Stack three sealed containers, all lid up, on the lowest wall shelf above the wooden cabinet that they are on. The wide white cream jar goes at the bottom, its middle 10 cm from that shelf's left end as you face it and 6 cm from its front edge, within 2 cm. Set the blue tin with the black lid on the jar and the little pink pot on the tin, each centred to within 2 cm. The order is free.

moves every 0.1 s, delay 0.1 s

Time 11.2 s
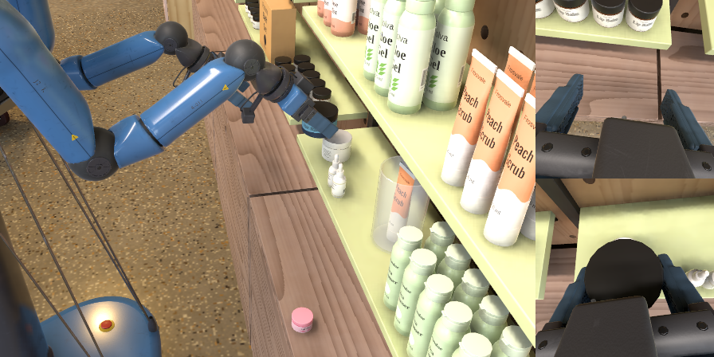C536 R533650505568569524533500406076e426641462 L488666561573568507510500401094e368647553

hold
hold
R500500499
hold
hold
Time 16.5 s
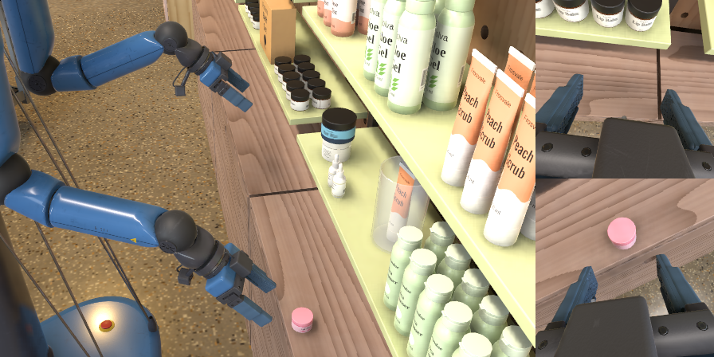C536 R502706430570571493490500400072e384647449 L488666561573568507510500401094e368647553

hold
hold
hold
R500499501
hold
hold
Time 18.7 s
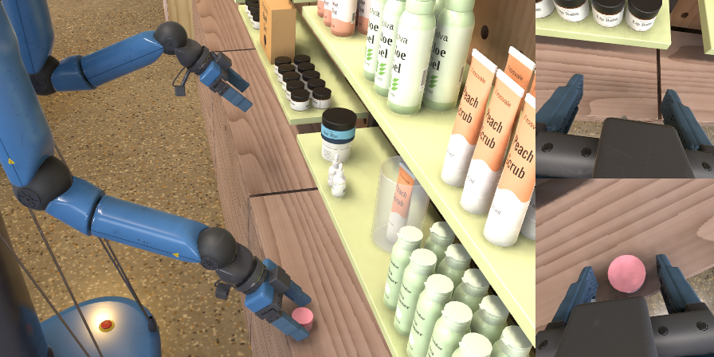C536 R519714429570571493490500401072e403647446 L488666561573568507510500401094e368647553

R500500500500500500460
R500499500500500500460
R500499500500500500460
R500500500500500500460
R500500500500500500490
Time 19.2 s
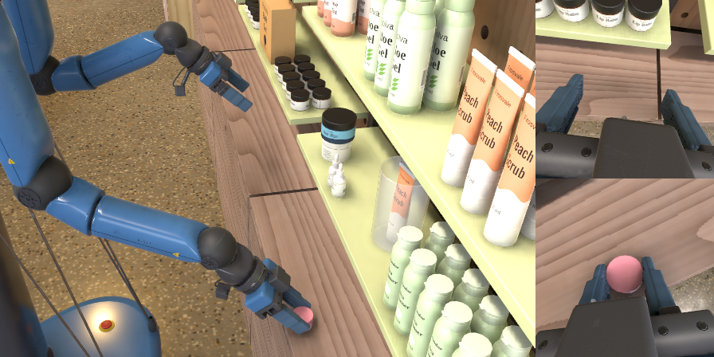C536 R519714429570571493490500401040e403647446 L488666561573568507510500401094e368647553

R500495500500500500490
R500486500500500501490
R499475502
R499466506
R498461514500498499500
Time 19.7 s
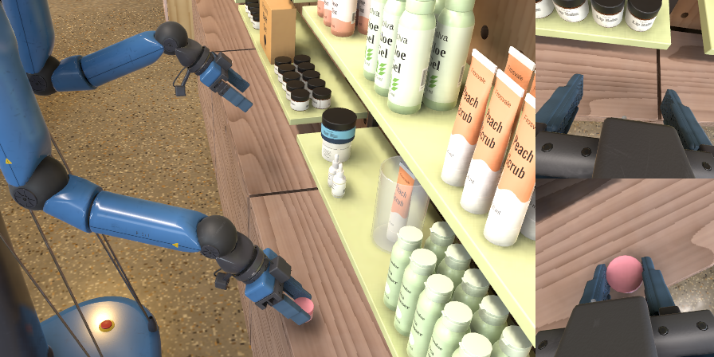C536 R519706429569572493490500401040e402647446 L488666561573568507510500401094e368647553

R498460523500496499500
R497461530500495500500
R498462535500494500500
R497463537500493500500
R497463537500493500500
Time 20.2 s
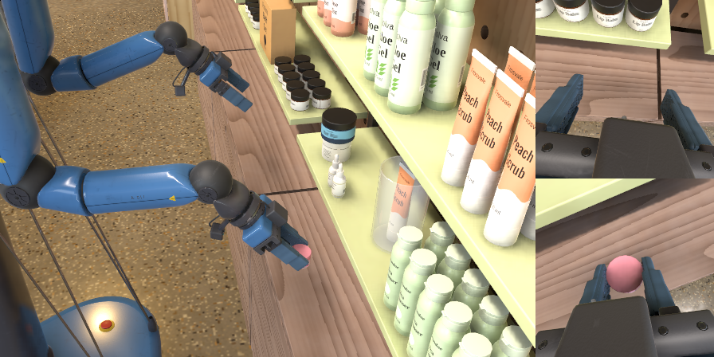C536 R517682446570571500500500400040e396647448 L488666561573568507510500401094e368647553

R497463537501494500500
R497463537500494500500
R497464537500494500500
R497463537500494500500
R497463537500494500500
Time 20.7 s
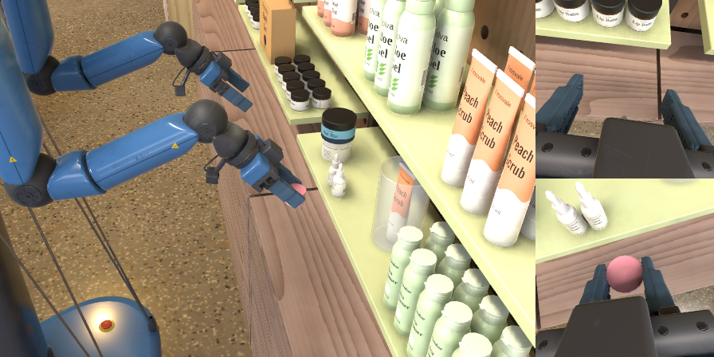C536 R515662467570571507511499401040e400647449 L488666561573568507510500401094e368647553

R497463537501494500500
R497463537501494500500
R498463537500493500500
R503466538500493500500
R513473540500493500500
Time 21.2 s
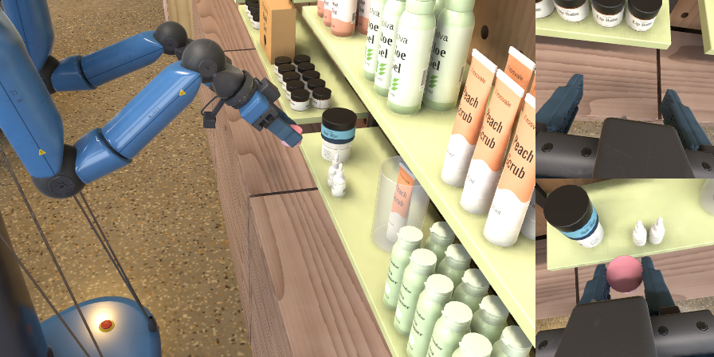C536 R514643485569571515521500402040e409646453 L488666561573568507510500401094e368647553

R524482538500493500500
R533493533500494500500
R534500526501495500500
R528503519501496500500
R518502511500497500500
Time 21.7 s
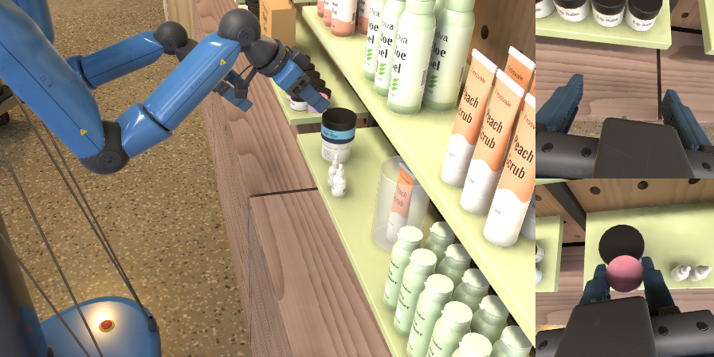C536 R530638504566572523532500405040e429639464 L488666561573568507510500401094e368647553

R507500504
hold
hold
hold
hold
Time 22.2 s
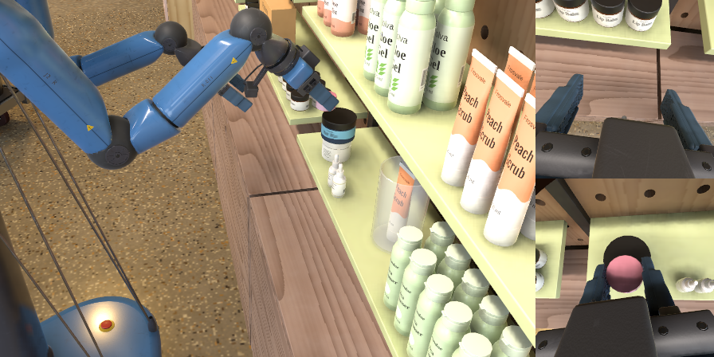C536 R532638505566572523534500406040e431638464 L488666561573568507510500401094e368647553

hold
R500501500
hold
hold
hold
R507501503
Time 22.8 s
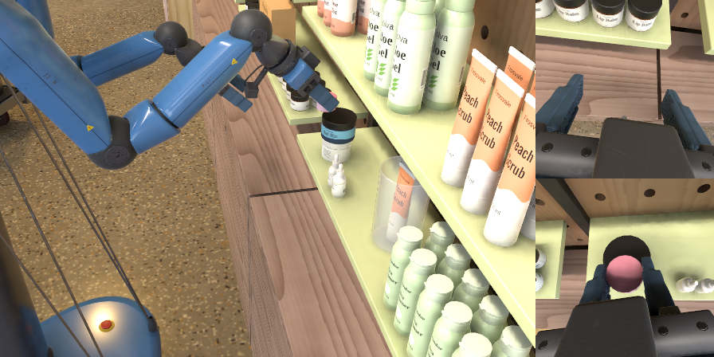C536 R532638506566572523534500406040e431638464 L488666561573568507510500401094e368647553

R514502505
R516504505
R513506505
R508506503
R504506501
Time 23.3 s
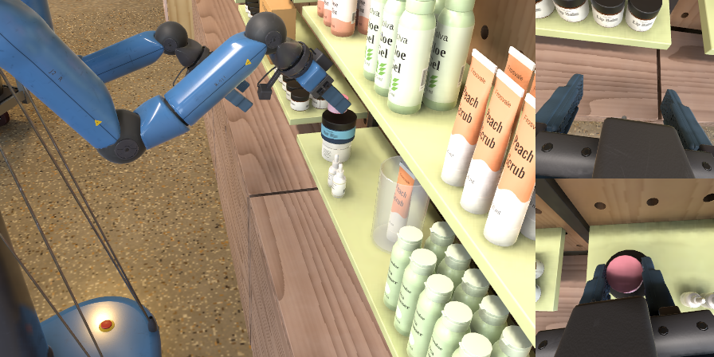C536 R539641508566572523534500406040e435636466 L488666561573568507510500401094e368647553

R502507500
R500507500
R500504500
hold
hold
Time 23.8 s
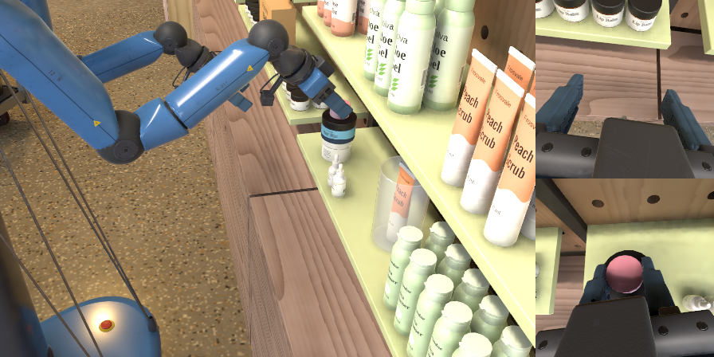C536 R539644508566572523534500406040e434636465 L488666561573568507510500401094e368647553

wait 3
R499499500
hold
hold
R499500500500500500515
hold
R500499500
R500499500
hold
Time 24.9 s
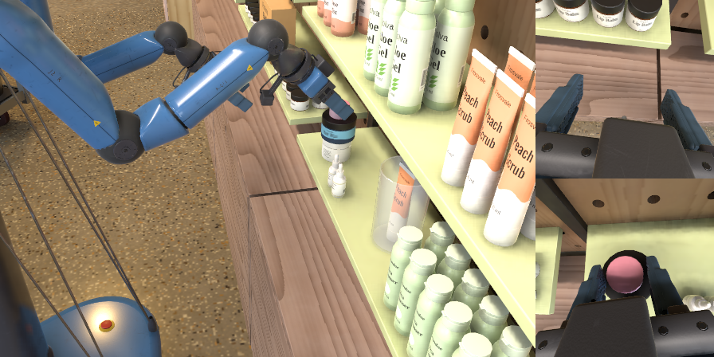C536 R539644508566572523534500406055e434636465 L488666561573568507510500401094e368647553

hold
R498499499500500500517
R488497496
R475495491
R463493487
